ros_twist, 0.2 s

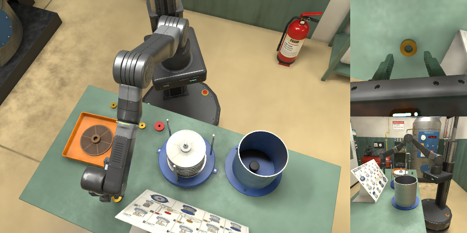R 630 -365 68, 0 0 -100, 22 98 0, 60. Base. Camera 917 -111 1170, -45 4 -89, 20 98 -6

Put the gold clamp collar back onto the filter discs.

twist: {linear: {x: -0.002, y: 0.000, z: -0.103}, angular: {x: 0.00, y: 0.00, z: 0.00}}
gripper: {position: 0.060}
cmd_vel: {linear: {x: 0.000, y: 0.000}, angular: {z: 0.00}}
